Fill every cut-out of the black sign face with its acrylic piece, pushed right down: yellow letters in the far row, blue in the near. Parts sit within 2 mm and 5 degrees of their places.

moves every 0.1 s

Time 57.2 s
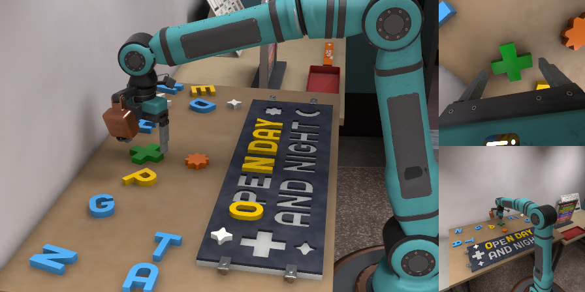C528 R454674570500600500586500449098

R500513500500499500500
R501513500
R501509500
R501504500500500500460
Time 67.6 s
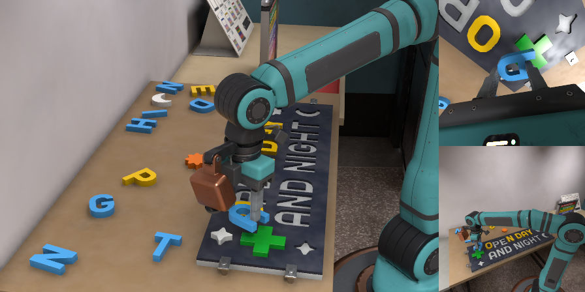C528 R513666486500600500579500439051

R565509540500458500500
R558512535500463500500
R544514527500472499500
R531512518500481499500
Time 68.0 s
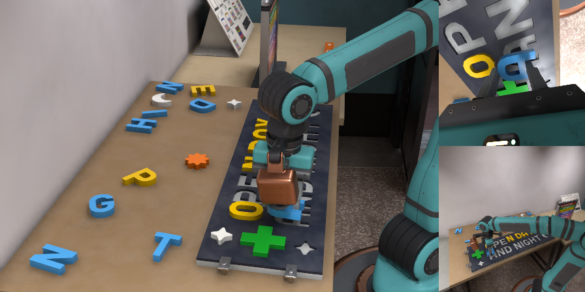C528 R531670497500600500597500475051

R517507510500489499500
hold
hold
hold
hold
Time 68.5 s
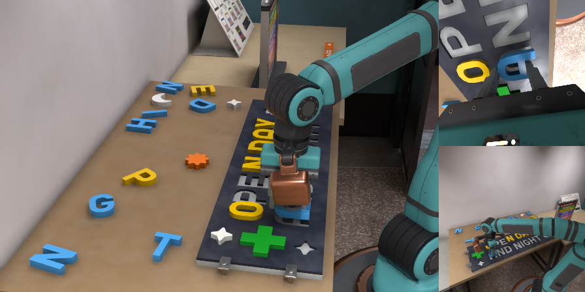C528 R534671499501600500598499482051

R501504500
R501509499
R501511499
R501509499
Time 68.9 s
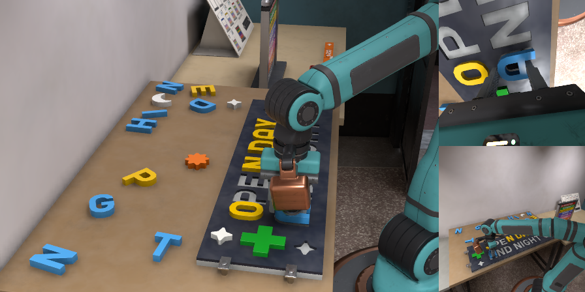C528 R534674498501600500598499482051

R502505500
R503501501
R502500502
R501500502
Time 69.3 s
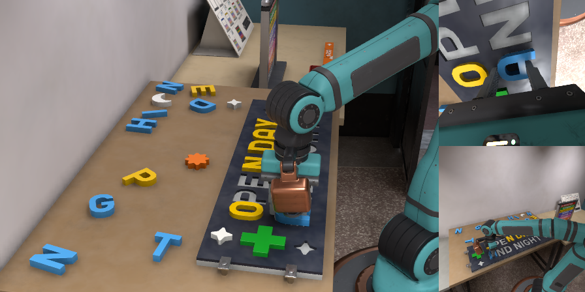C528 R534675498500600500598500482051

R500500502
R499500501
R500503500
R501505500
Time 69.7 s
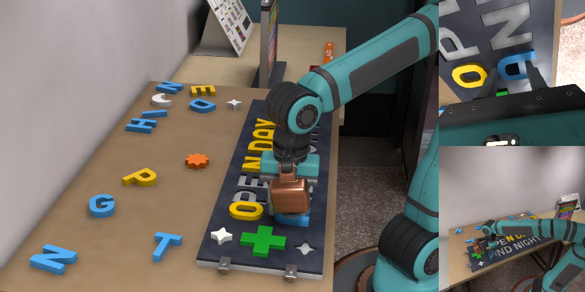C528 R534676499501600500598499482051

R502504500
hold
hold
R502501500500500500510
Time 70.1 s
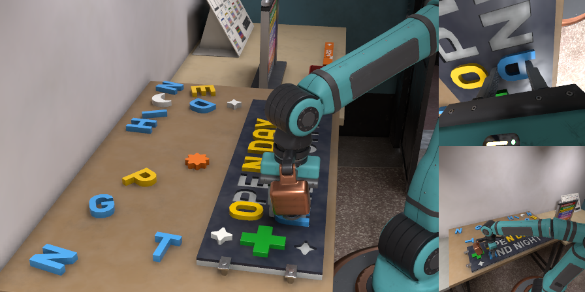C528 R534676499500600500598500482051

R501501500500500500508
hold
R501499500
R501494500
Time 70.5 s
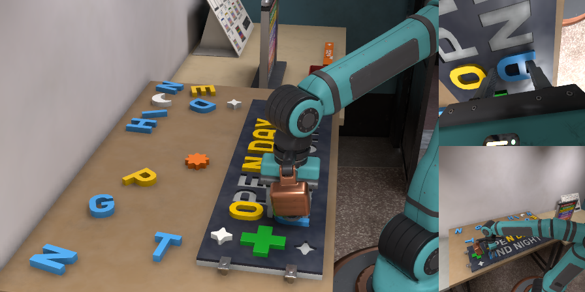C528 R534677498500600500598500482059

R501487500
R498480499500503500500
R492475497500507500500
R480476493500516500525
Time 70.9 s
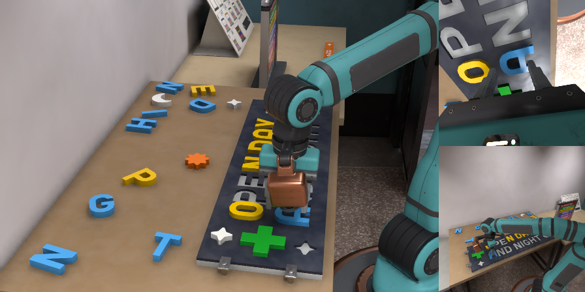C528 R533671498500600500597500477059

R465480488500527500500
R450487482500539500500
R438492478500549500500
R431496476500555500500
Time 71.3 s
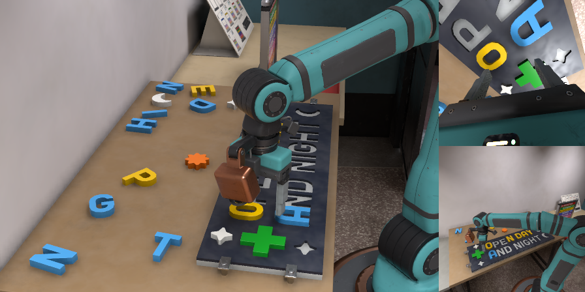C528 R516667492501600500578499437084

R427498475500557501500
R426501474501558501500
R426504474501558501500
R429510475500556501500
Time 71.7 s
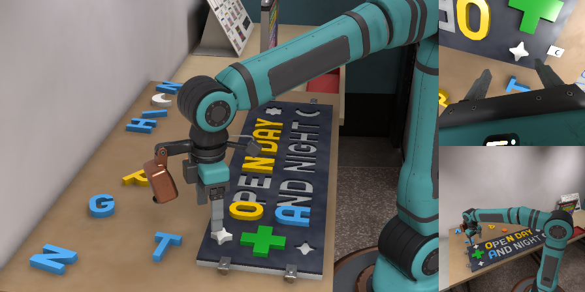C528 R492667483501600500523500403084

R435516478500552501500
R447518482500543501500
R461517487500531501500
R476512492500519501500
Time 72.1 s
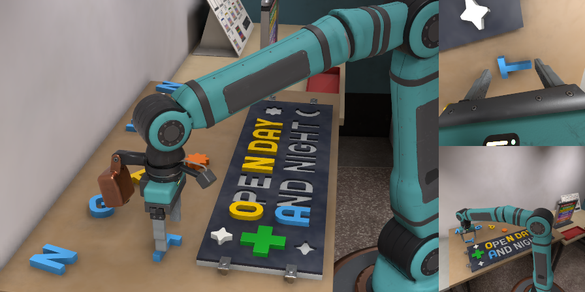C528 R474673477501600500477500403084

hold
R496502499
hold
hold
R501504501500500500500
